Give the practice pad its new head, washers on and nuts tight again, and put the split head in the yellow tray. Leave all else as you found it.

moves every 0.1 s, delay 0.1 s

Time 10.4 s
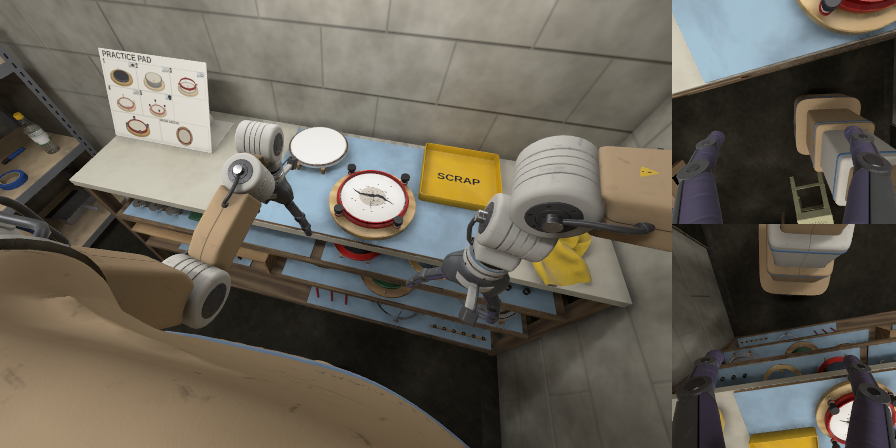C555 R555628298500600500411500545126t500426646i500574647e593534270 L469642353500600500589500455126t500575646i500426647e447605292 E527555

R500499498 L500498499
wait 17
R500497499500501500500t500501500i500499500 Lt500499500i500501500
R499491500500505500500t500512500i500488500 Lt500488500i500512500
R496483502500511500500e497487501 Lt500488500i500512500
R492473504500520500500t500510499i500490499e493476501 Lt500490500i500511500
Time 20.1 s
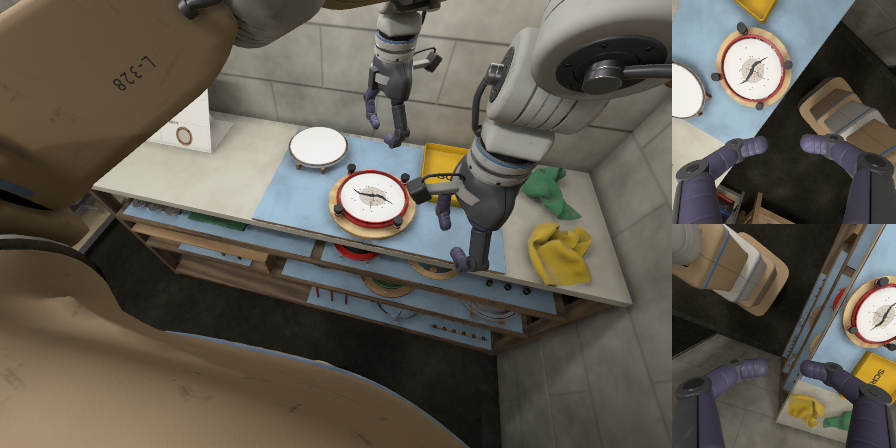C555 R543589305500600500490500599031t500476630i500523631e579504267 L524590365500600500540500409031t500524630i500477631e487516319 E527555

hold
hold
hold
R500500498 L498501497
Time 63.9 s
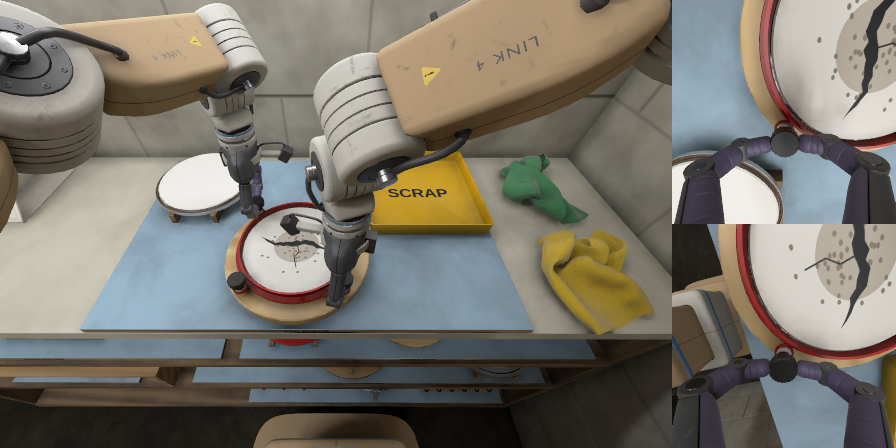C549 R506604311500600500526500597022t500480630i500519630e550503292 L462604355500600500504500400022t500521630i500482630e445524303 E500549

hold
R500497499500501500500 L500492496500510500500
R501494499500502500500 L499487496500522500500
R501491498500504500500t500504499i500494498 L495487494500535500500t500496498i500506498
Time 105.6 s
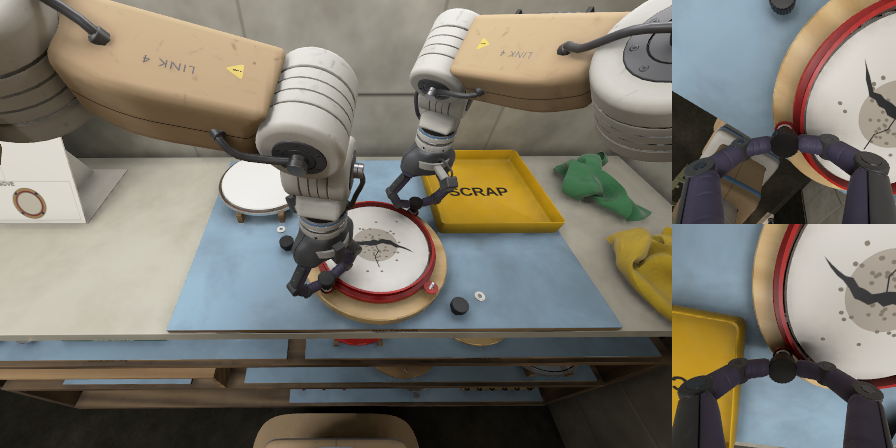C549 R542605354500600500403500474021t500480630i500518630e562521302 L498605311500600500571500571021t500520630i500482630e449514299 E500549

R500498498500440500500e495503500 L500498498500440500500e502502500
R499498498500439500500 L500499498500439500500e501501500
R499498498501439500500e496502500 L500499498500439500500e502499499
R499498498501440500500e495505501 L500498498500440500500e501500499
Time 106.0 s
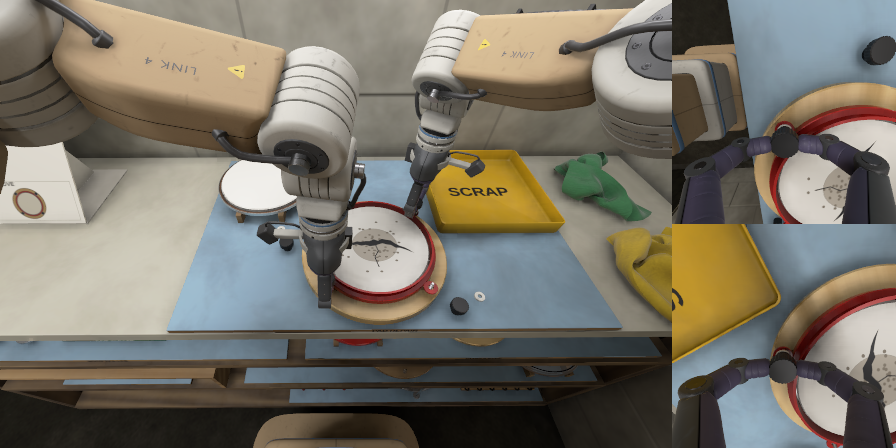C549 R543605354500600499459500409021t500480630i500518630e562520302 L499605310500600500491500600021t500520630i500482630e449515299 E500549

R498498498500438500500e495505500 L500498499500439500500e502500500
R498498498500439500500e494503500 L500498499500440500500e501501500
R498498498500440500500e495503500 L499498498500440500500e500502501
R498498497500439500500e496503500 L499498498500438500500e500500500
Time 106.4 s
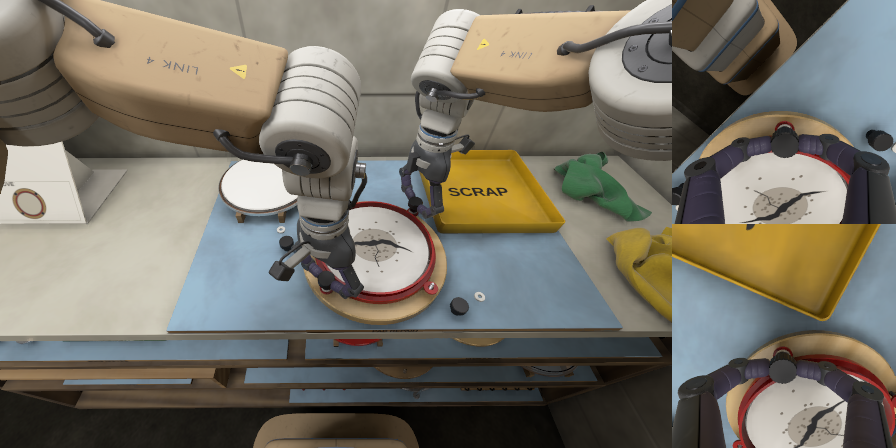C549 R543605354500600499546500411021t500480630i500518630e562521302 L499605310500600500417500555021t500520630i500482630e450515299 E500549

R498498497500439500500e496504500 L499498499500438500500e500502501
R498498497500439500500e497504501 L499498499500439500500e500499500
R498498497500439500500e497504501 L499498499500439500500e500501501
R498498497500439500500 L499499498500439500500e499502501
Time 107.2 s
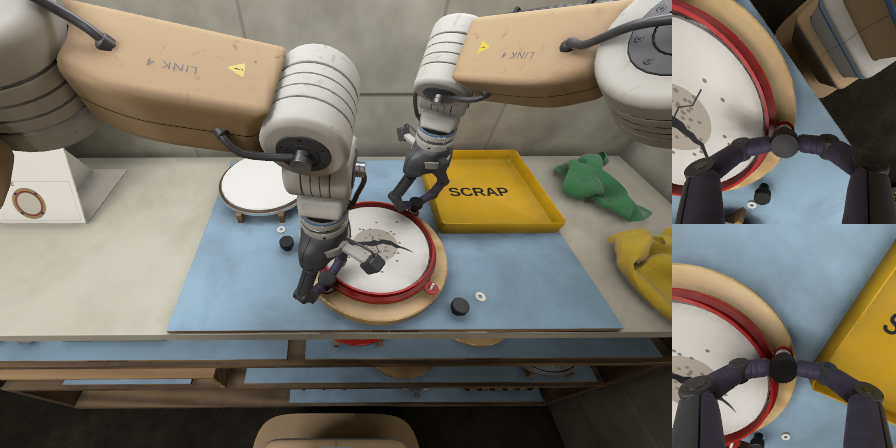C549 R543604354501600500590499544021t500480630i500518630e562518301 L499604310500600500443500418021t500520630i500482631e449516299 E500549

L499499498500500500500
hold
R500498498500500500500
hold
hold
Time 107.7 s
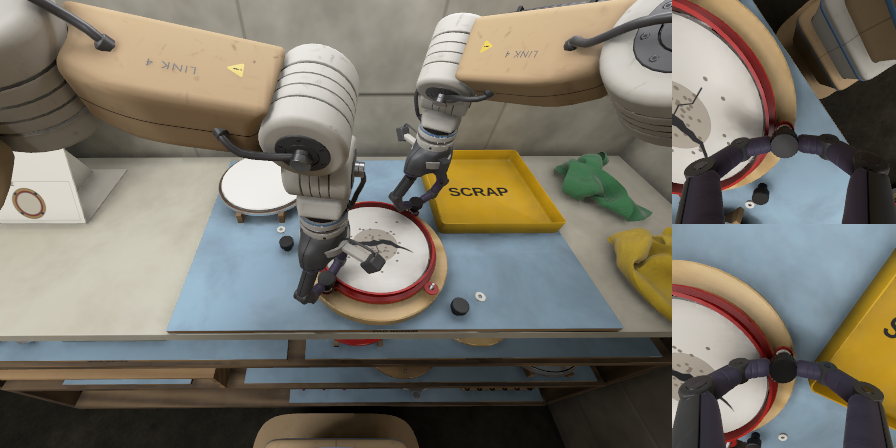C549 R543604354500600500589500545021t500480630i500518630e562518301 L499604310500600500444500417021t500520630i500482631e449517299 E500549

hold
R500498498500500500500
hold
hold
hold
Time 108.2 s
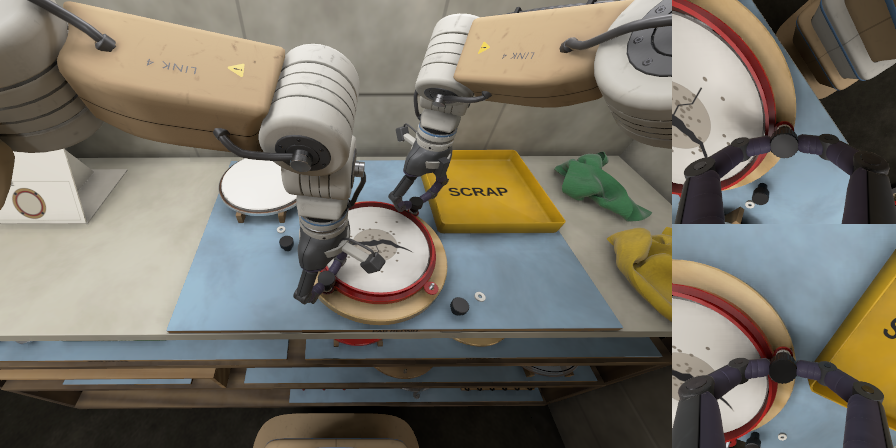C549 R543604355500600500589500546021t500480630i500518630e562518301 L499604311500600500444500417021t500520630i500482631e449517300 E500549

hold
R499499497500504500500t500504498i500495498 L500498498500503500500t500497499i500506498
R499499496500509500500t500499500i500500501 L500499498500508500500t500501500i500500501
R499499496500517500500t500497500i500502500 L500499498500516500500t500502500i500498500
R499499497500526500500t500495500i500504500e496512503 L499499498500525500500t500504500i500496500
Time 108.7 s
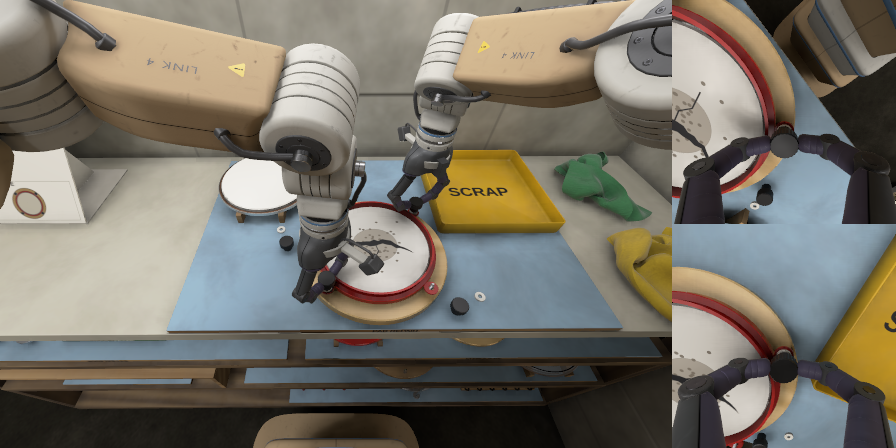C549 R543604354500600500593500537024t500479630i500519631e562518301 L499604310500600500437500422023t500521630i500481631e449517300 E500549

R499499497500540500500 L499499498500540500500i500497499
R500499497500553500500t500499500 L500499499500553499500t500502500
R500499497500558499500 L500499499500557499500i500499500e503487494
R500499497500559499500e492510501 L500498499500558500500i500499500
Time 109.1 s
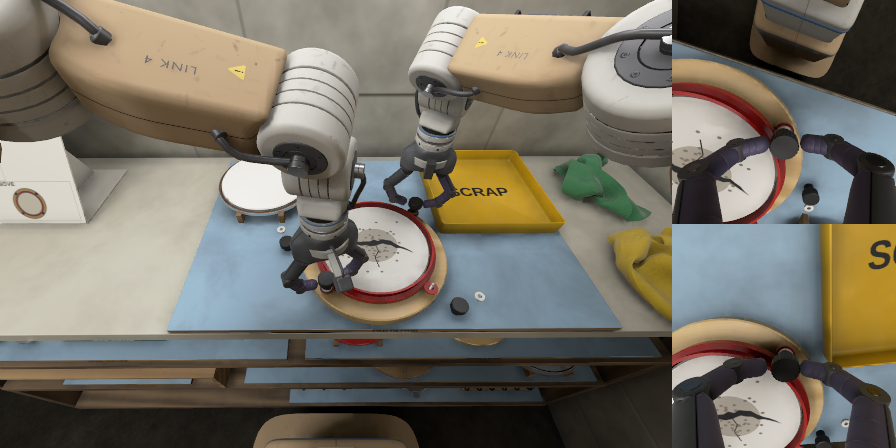C549 R543605354500600500596500473031t500476630i500523631e562523302 L499605310500600499403500476030t500524630i500478631e450514299 E500549

R500499496500558500500e496505499 L499498498500559500500
R500498497500560500500e497503501 L499498498500561500500
R500499497500560500500e496504499 L499499499500560500500
R500499497500560500500e497503499 L499499499500560500500
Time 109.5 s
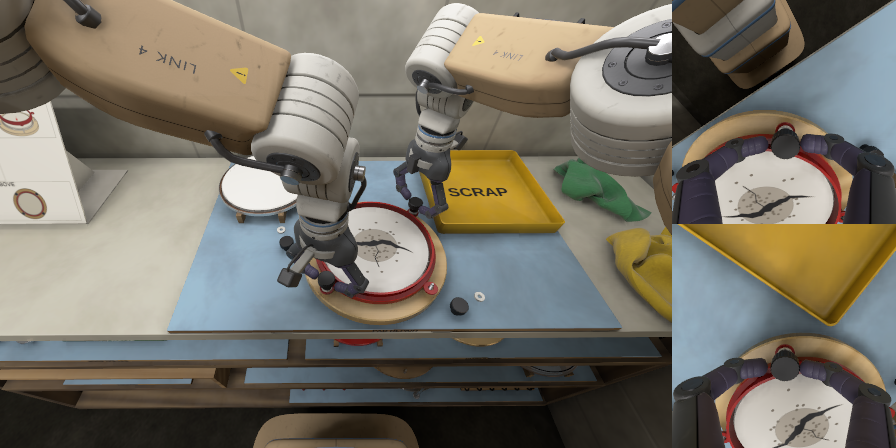C549 R542605354500600500542500409030t500476630i500523631e560525303 L499605310500600499419500558031t500524630i500477631e452508295 E500549

R500499497500561500500e498501499 L499498499500561499500
R500499497500560500500e497502500 L499498499500560499500e502496497
R499499497500560500500e496503499 L499499499500560500500
R499499497500560500500e496502500 L499499499501560500500e501501500
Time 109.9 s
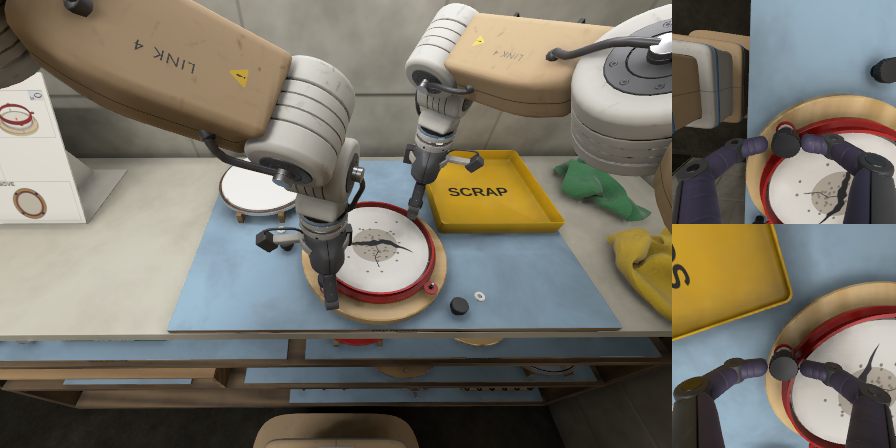C549 R542605354500600500455500411030t500476630i500523631e561525303 L499605310500600499495501600031t500524630i500477631e454504293 E500549

R500498497500559500500e497502500 L499498499501559500500e498504503
R500498498500559500500e497502500 L499499499500559500500e498503502
R500499498500560500500e497502500 L499499499500560500500e500502501
R500499497500560500500e497502500 L500498499500560500500e500502501
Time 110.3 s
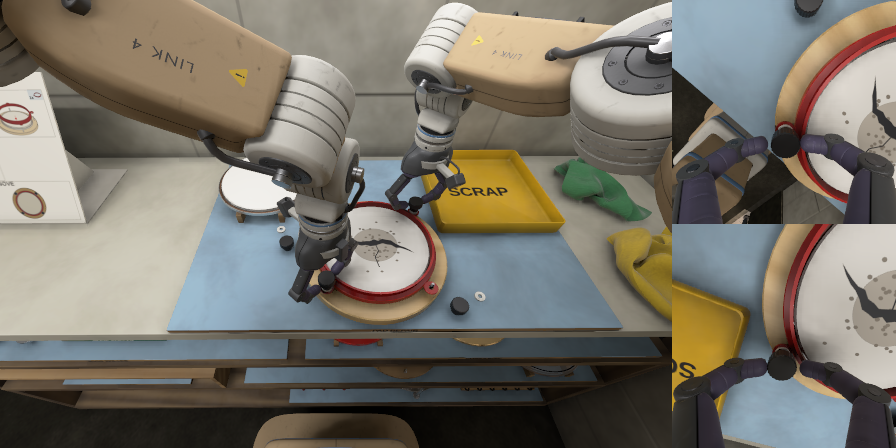C549 R542604354500600500403500477030t500476630i500523631e560524302 L498604310500600500574500568031t500524630i500477631e454503293 E500549

R500499497500561500500e497503500 L500499499500560500500e500501501
R500499497500559500500e497503500 L500499499500559500500e501501500
R501498498500559500500e498502500 L499499499500559500500e500501501
R501498498500559500500e498502500 L499499499500559500500e500501501
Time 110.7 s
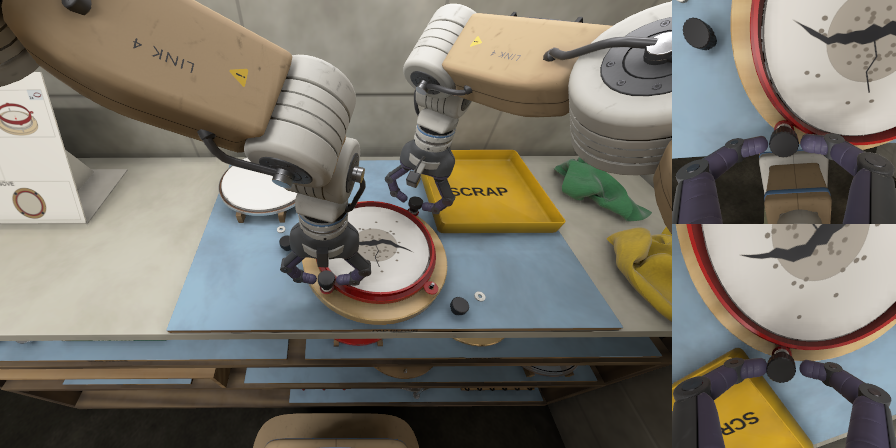C549 R542604354500600500421500561030t500476630i500523631e560524302 L498604310500600500599500486031t500524630i500477631e454503292 E500549

R500499497500560500500e498503500 L499499499500560500500e500501501
R500499497500556500500e497505500 L499499499500556500500e499502502
R500499497500536500500 L500498499500536500500
R500499497500514500500 L500498499500514500500
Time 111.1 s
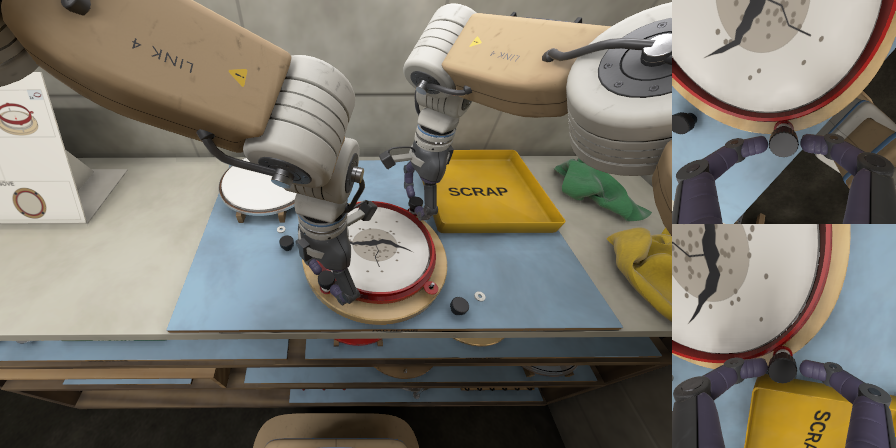C549 R542604355500600500484500599030t500476630i500523631e560525302 L498604310500600500563500422031t500524630i500477631e454503293 E500549

hold
L499499499
Rt500506500i500495500 Lt500494500i500505500
hold
R500499497501497500500t500505500i500495500 L500499499500497499500i500505500
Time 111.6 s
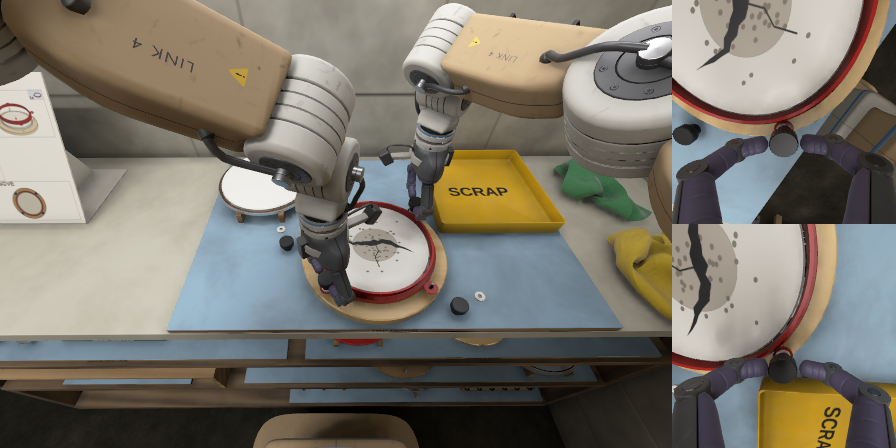C549 R542605355500600500496500600028t500477630i500522631e559525302 L498604311500600500553500415028t500523630i500478631e454503292 E500549

R500499498501488500500t500498500 L500499499500488499500t500502499i500501499
R500499498500476500500t500501498i500495497 L499499499500476500500t500499498i500506497
R500499498500460500500t500505497i500491495 L499499499500460500500t500496497i500510495
R500498497500447500500t500508496i500488494 L500499498500447500500t500493497i500512494
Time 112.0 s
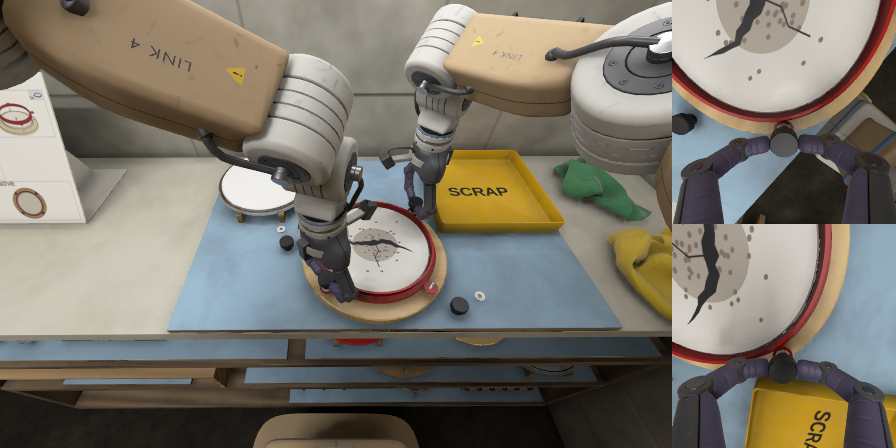C549 R542605355500600500478500598024t500478630i500519631e560524302 L498604311500600500567500426024t500521629i500480630e453504293 E500549

R500498497500441500500i500491496e500495499 L500498498500441500500i500510495
R500498498500440500500i500490495e498500500 L500498498500439500500t500492497i500512495
R500498498500440500500e498503501 L500498499500440501500
R500498498500440500500e497504501 L499499499500440501500
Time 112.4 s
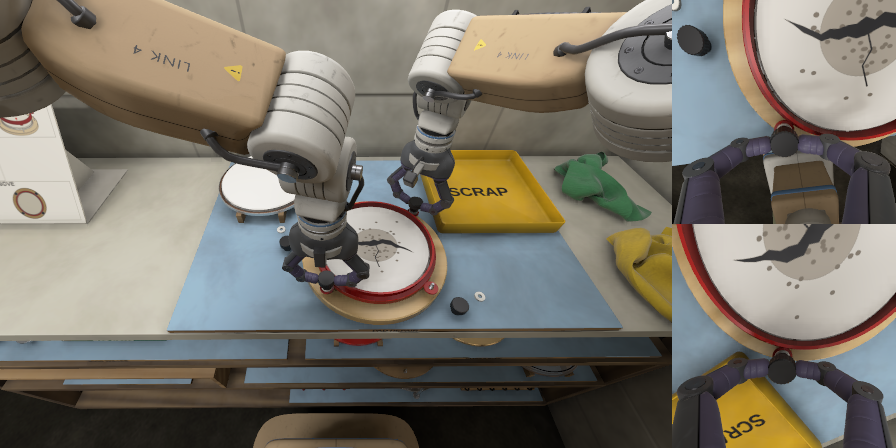C549 R542605354500600500413500549021t500479630i500517630e562521302 L498604310501600500600499500022t500520629i500482630e450509297 E500549

R500498499500439500500e497503501 L499499498500439500500
R500498499500439500500e497501500 L499499498500439500500
R499498499500439500500e497502500 L499499498500439500500e500508503
R499498499500440500500e496503500 L499499498500440500500e501503501
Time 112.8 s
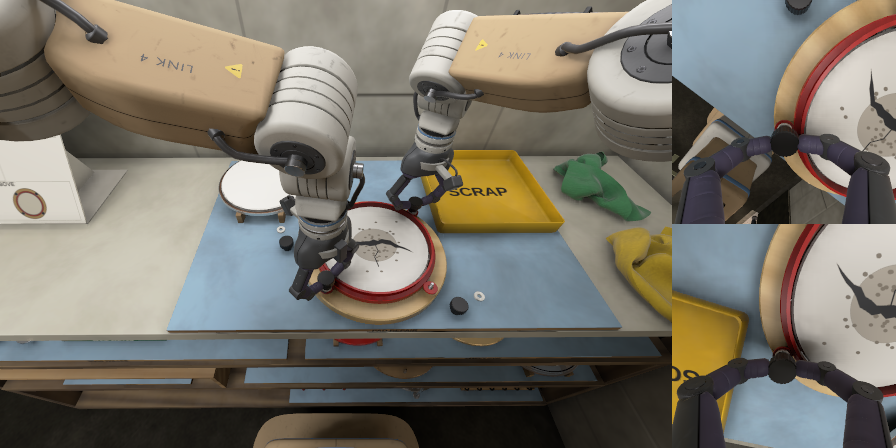C549 R542605354500600500407500463021t500479630i500517630e562521302 L499604310500600500562500578021t500520630i500482631e449515299 E500549

R499497499500440500500e496504500 L499499498500440500500e502502501
R498497499500441500500e496504500 L499499498499441500500e502499500
R498498499501440500500e496503500 L499499498499440500500
R498498498501440500500e496503500 L499499498500440500500e501501500
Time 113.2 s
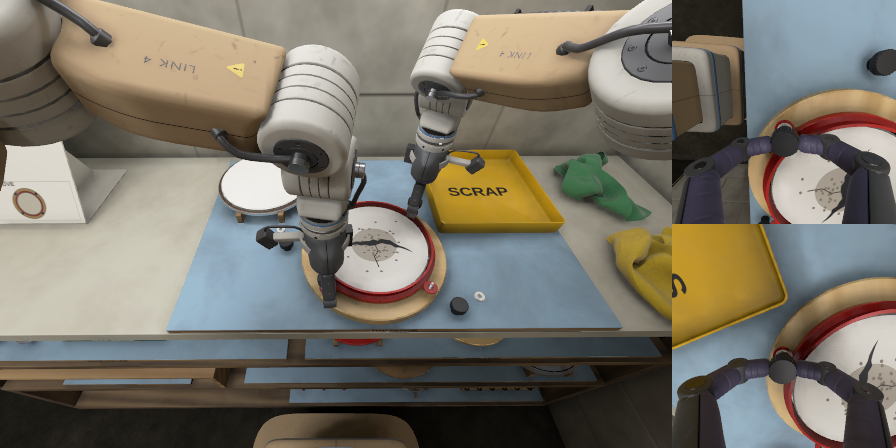C549 R543605354500600499470499405021t500480629i500517630e562521302 L499604310500600500478500598021t500520630i500482631e449515299 E500549

R499498498500440500500e496504500 L499499498500440500500e501500500
R498498497500439500500e495504500 L499499498500440500500e501498499
R498498497500439500500e496503500 L499499497500439500500e500500500
R498497497500439500500e496503500 L499499497500439500500e499502501
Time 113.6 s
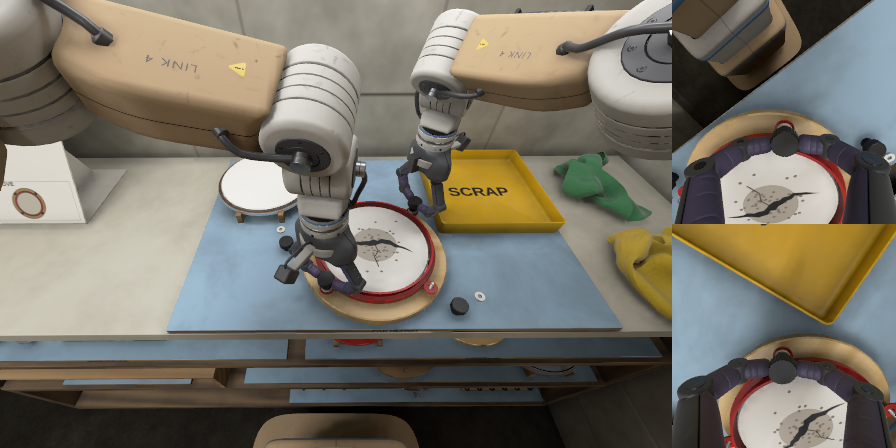C549 R543605354500600500555500417021t500480630i500517630e562521302 L499604311500600500411500545021t500520630i500482631e450515299 E500549

R498497497500441500500e496503500 L499498497500441499500e499501501
R499496497501440500500e497503500 L499497497500440499500e499501501
R499497497501439500500e497501500 L499497498500439499500e500500500
R500497497500443500500 L499497499500443500500
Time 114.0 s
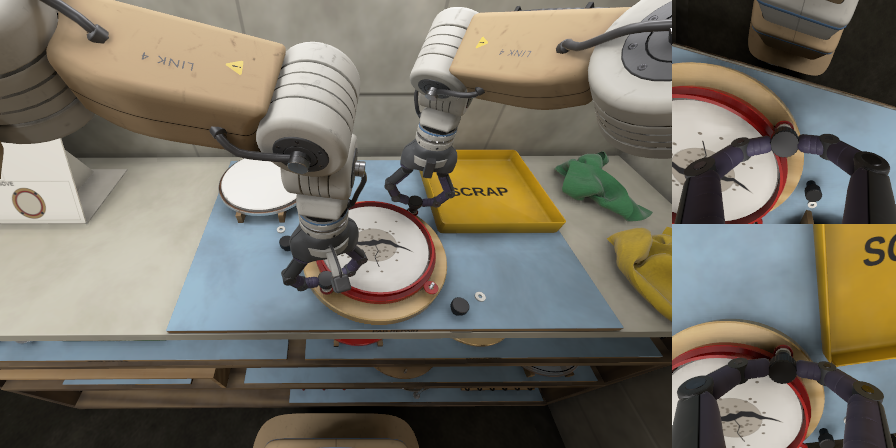C549 R543604354500600500600500491021t500480630i500517630e562520302 L499604310500600500409500459021t500520630i500482631e449515299 E500549

R500497497500465500500 L499498499500465500500
R500498498500486500500
Rt500506497i500492496
R500499498t500503498i500496498
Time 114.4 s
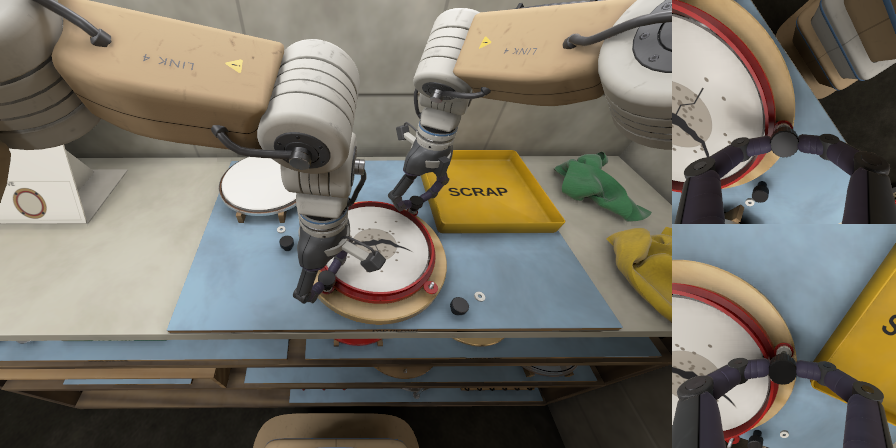C549 R543604354500600500589500545021t500480629i500517630e562518301 L499604311500600500444500417021t500520630i500482631e449516300 E500549

Rt500502499i500497499 Lt500494497i500509495
L500500499500503500500t500498499i500503499
L500501500500508500500t500501500i500499500
L499501499500516500500t500503500i500497500e501495498
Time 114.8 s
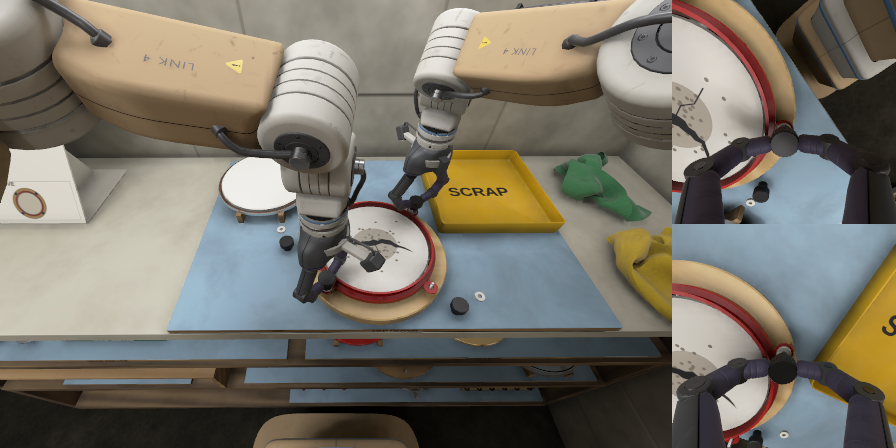C549 R543604354500600500590500544022t500479629i500518630e562518301 L499604311500600500442500418022t500520630i500482631e449516300 E500549

L499500499500524500500t500504500i500496500
L500499499500536500500i500497500
Rt500504499i500494498 L500499499500547500500t500501500i500498500
L500499498500552500500
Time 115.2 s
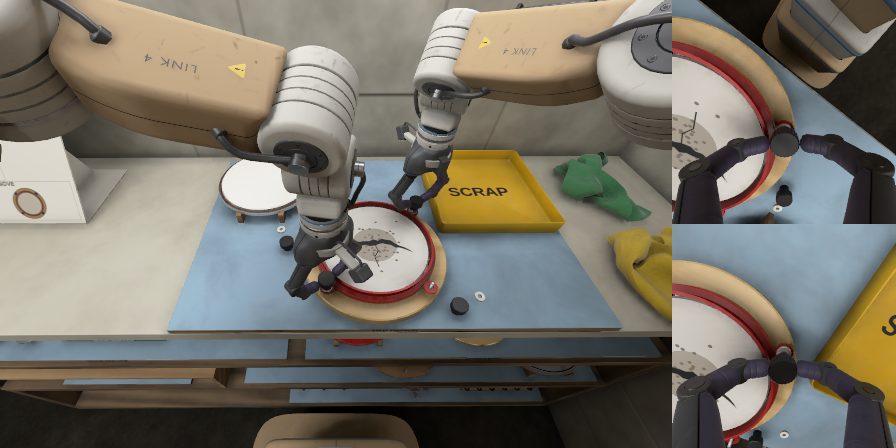C549 R543604354500600500590500544022t500479629i500518630e562518301 L499604311500600500417500444029t500524630i500478631e450514299 E500549

L500498498500553500500e504489494
L500498498500553500500
L499499498500551500500
L499499499500551500500
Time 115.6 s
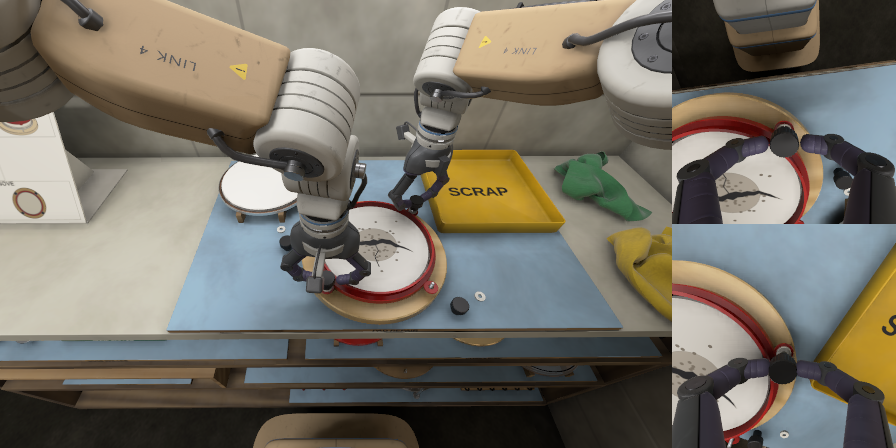C549 R543603354500600500590500544022t500479630i500518630e562518301 L499604311500600500402500518030t500524630i500477631e452509296 E500549

L499498499500552500500e505489493
L499498499500553500500
L499499498500549500500
L500499499500530500500
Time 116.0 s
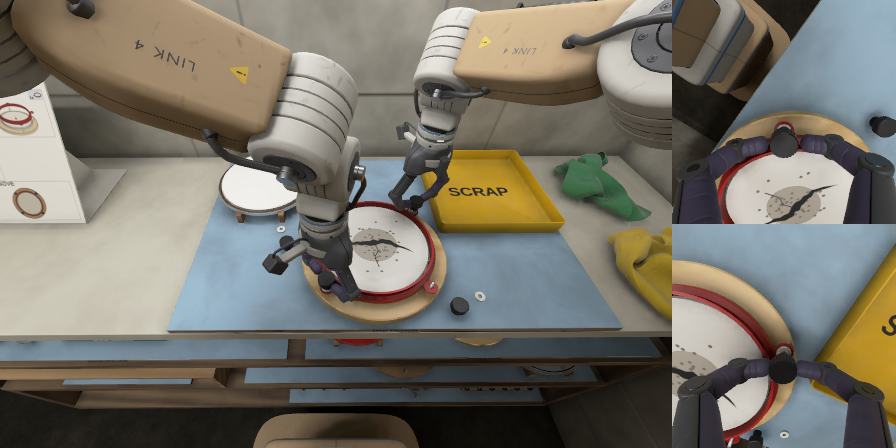C549 R543603354500600500590500544022t500479630i500518630e562518301 L499604311499600500442500582030t500524630i500477631e453505293 E500549

L500499499500512500500
hold
hold
L499498499t500494500i500505500
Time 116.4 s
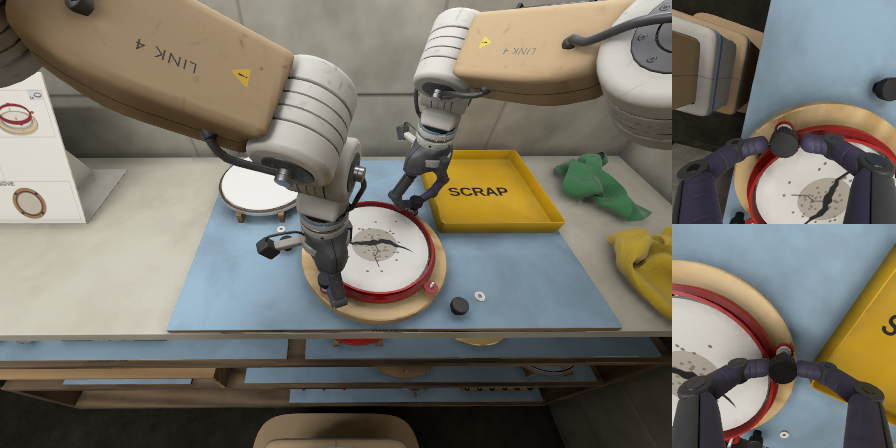C549 R543603354500600500590500544022t500479630i500518630e562518301 L499604311500600500467500594030t500524630i500477631e454504292 E500549

L499498499500497500500
L499499499500488500500t500495500i500505500
L500499499500476500500t500501499i500502498
L500499499500463499500t500498498i500507496e497507505
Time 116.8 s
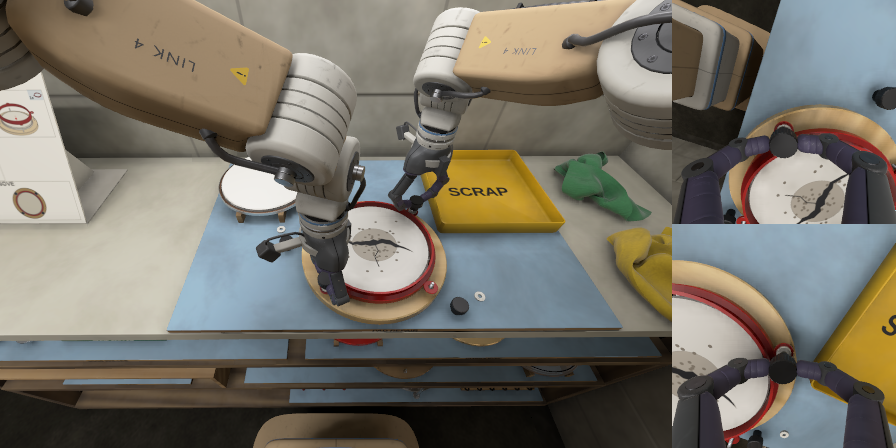C549 R543603354500600500590500544022t500479630i500518630e562518301 L498604311499600500459500591023t500520630i500480631e454504293 E500549

L500499499500453499500t500494496i500511494
L499499499500448500500i500511495
L499499499500446500500t500492497i500511496
L500499499500445500500e498511506
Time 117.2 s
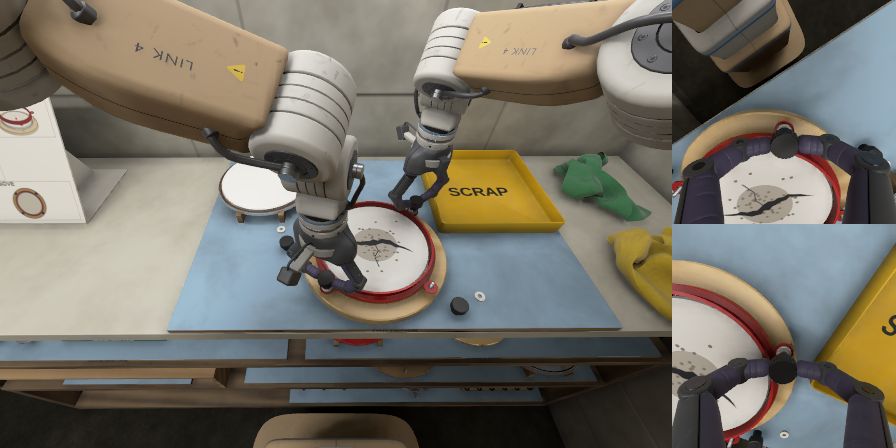C549 R543603354500600500590500544022t500479630i500518630e562518301 L499604311500600500413500549021t500520629i500482629e452507295 E500549

L500499499500447500500
L499498499500446500500i500512495
L499497499500447500500
L499497499500447500500
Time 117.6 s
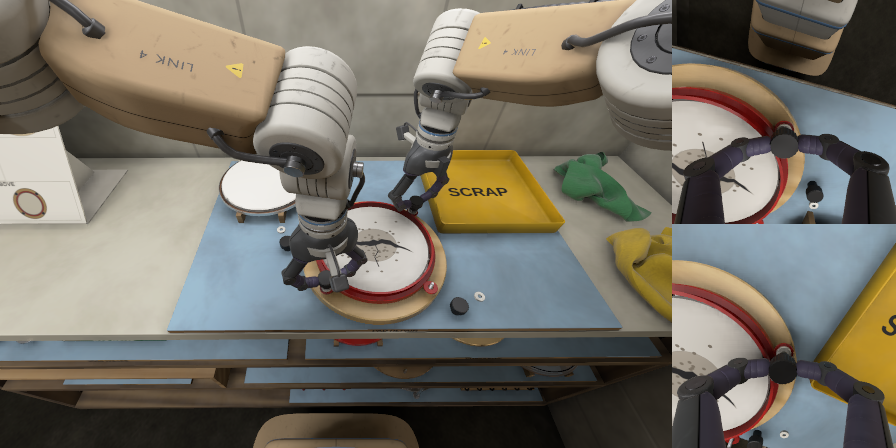C549 R543604354500600500590500544022t500479630i500518630e562519301 L499604311500600500408500461021t500520630i500482630e450512298 E500549

L499498499500450500500e500509503
L500498499500468500500
L500498499500489500500
hold
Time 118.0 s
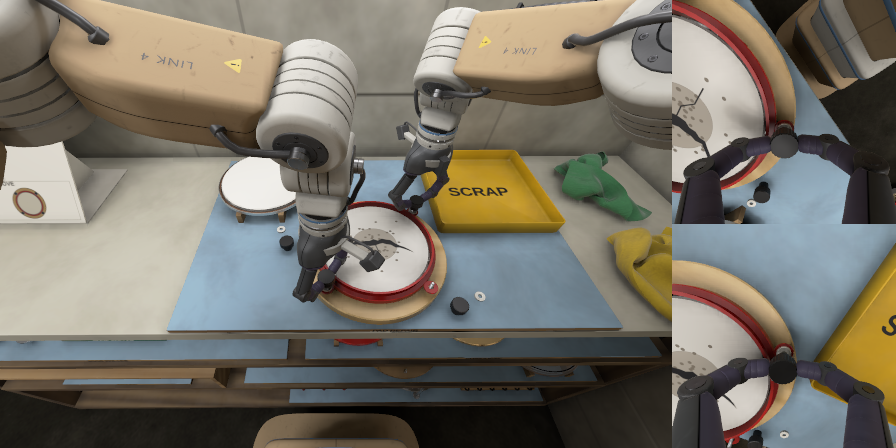C549 R543603354500600500590500544022t500479630i500518630e562518301 L499604311500600500444500417021t500520630i500482630e449515299 E500549

hold
R500493498500503500500 L499493498500509500500
R503487496500507500500 L498487498500519500500
R513487490500511500500 L495487495500533500500
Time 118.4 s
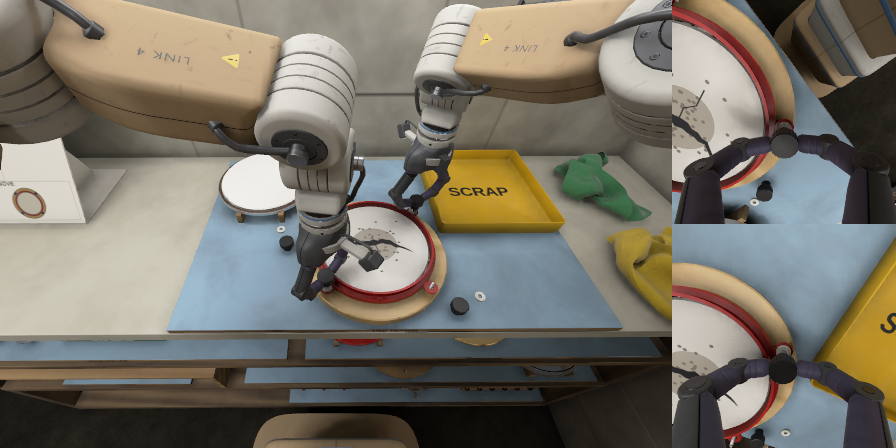C549 R543602354500600500591500541022t500479630i500518630e562518301 L498602311500600500437500423021t500520630i500482630e449515299 E500549

R525492484500513500500 L491491492500544500500
R535495479500515500500 L488495491500551500500e491486496
R542497475500517500500 L487498490500553500500e491485495
R545498473499518500500t500504498 L488500490500553500500
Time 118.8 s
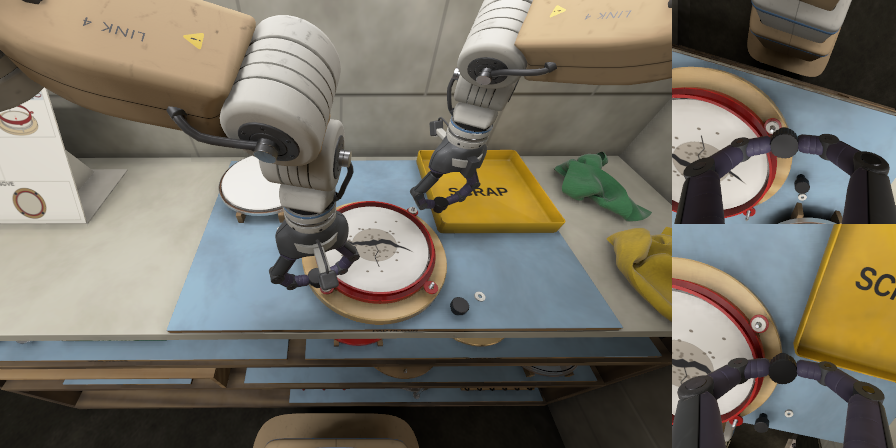C549 R554599348500600501598500522022t500479630i500518630e576512300 L495599308500600500403500477021t500520630i500482630e445509298 E500549

R546500472499518500500t500505498i500492497 L488502491500552500500
R541506475499517500500t500506497i500491496 L489508492500545500500
R532513480500515500500t500507497i500490496 L490513493500535500500
R518522488499511499500t500506497i500492496 L493520496500524500500
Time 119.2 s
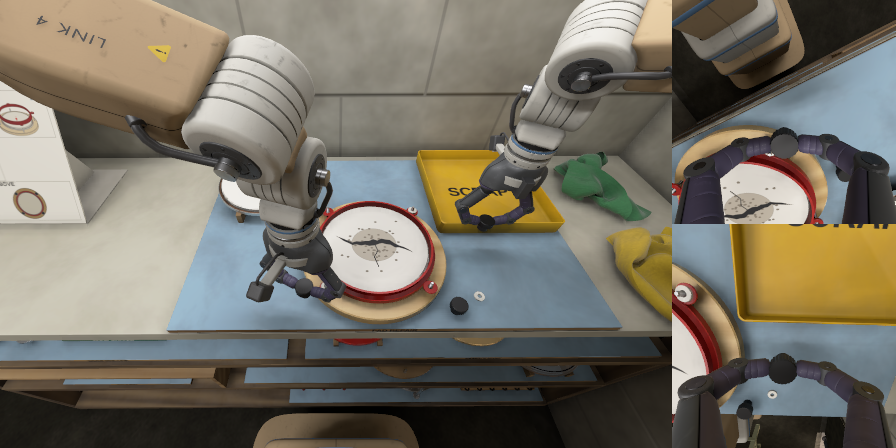C549 R573601337500600500600500496021t500480630i500518630e598511294 L490602305500600500411500546021t500520630i500482630e442505297 E500549

R506528495499507499500t500503499i500495498 L497526498500516500500
R500527498500504500500 L498525499500510500500
R500521499500502500500 L499520498500507500500e508510503
R500515498500502500500 L499514498500505500500e506507502
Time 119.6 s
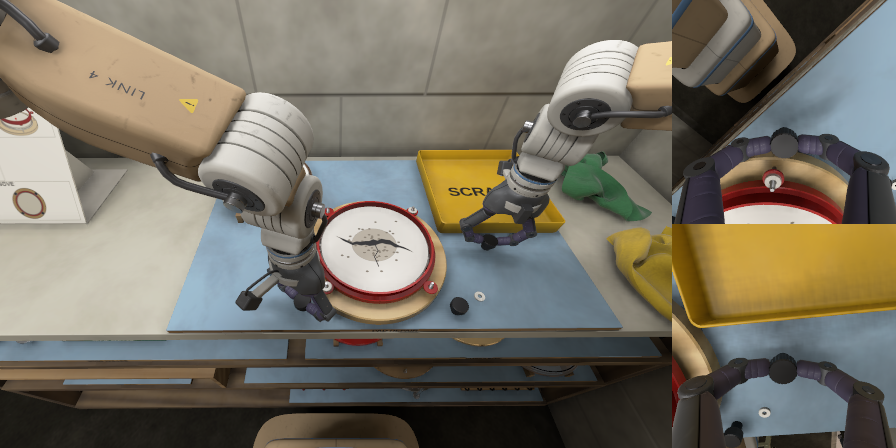C549 R576613335500600500599500486022t500480630i500518631e604518294 L489612304500600499424500565021t500520630i500482630e443511299 E500549

R499509498 L499508498500504500500e503507502
R499504499 L499504499
R499500499
Rt500504498i500493498
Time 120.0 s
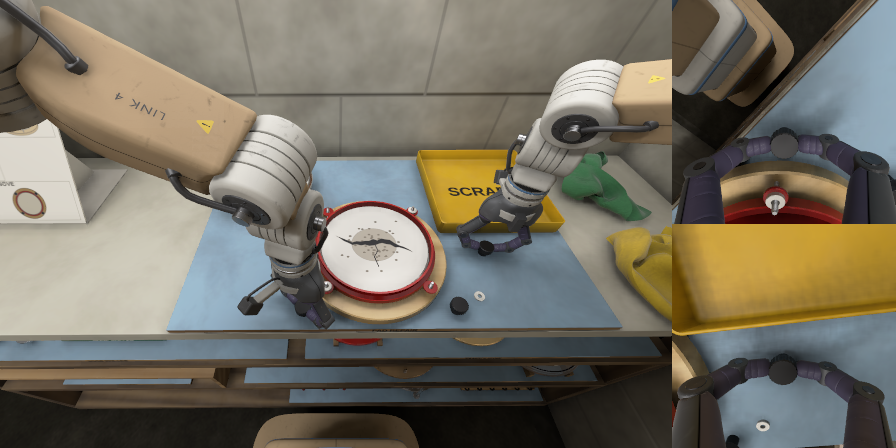C549 R576616335500600500599500485022t500480630i500518630e604521295 L489616304500600499427500569021t500520630i500482630e445513300 E500549

Rt500505498i500492497
Rt500504498i500493497 Lt500494497i500509496
R499499499500501500500t500501499i500498499 L499499499501501500500t500498499i500503499
R499499499500503500500t500499500i500501500 L499499499501502500500t500501500i500499500
R499499499500504500500t500497500i500503500 L499499499500504500500t500503500i500497500
